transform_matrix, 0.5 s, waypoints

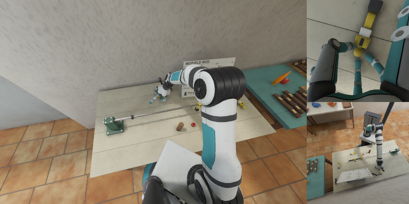R 497 426 843, 0 29 -96, 0 -96 -29, 42, tips 0 -29 147, 113 -37 129, 17 23 147, -17 24 147, -113 -36 129. Base. Camera 4 223 1563, 48 26 -84, 48 -88 0
matrix: 1.000 -0.005 -0.001 0.497 -0.004 -0.958 0.288 0.426 -0.002 -0.288 -0.958 0.843; gripper: 0.042; thumb: 0.000 -0.029 0.147; index: 0.113 -0.037 0.129; middle: 0.017 0.023 0.147; ring: -0.017 0.024 0.147; little: -0.113 -0.036 0.129
base: 0.000 0.000 0.000

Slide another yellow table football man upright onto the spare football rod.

matrix: 1.000 0.005 0.002 0.498 0.004 -0.957 0.291 0.426 0.004 -0.291 -0.957 0.841; gripper: 0.017; thumb: 0.000 -0.015 0.147; middle: 0.009 0.012 0.147; ring: -0.008 0.012 0.147
